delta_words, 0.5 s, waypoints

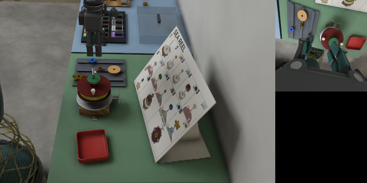R -116 651 957, 0 100 0, 3 0 -100, 55. Camera 881, 4 67 74, 100 -6 0

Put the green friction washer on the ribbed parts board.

R left 1 down 45 near 62 tipnear 1 open 3
